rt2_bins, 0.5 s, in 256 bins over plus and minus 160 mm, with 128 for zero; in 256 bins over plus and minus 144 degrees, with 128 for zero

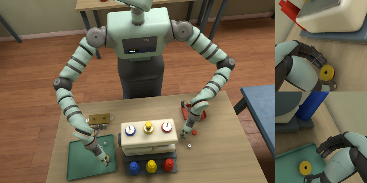R 642 -235 58, 0 0 -100, 87 50 0, 46, tips 13 10 104, 20 68 105, 6 69 106. L 534 208 19, 0 0 -100, -86 50 0, 36, tips 13 -15 104, 20 -64 105, 5 -64 105. Base. Camera 817 -31 903, -55 -1 -83, 7 100 -6

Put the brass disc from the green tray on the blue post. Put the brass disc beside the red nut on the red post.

0 128 128 106 128 128 128 130 129 133 128 127 125 128 128 124 127 128 128 128 128 128 128 139 128 128 128 128 128 128 128 128 128 128 128 128
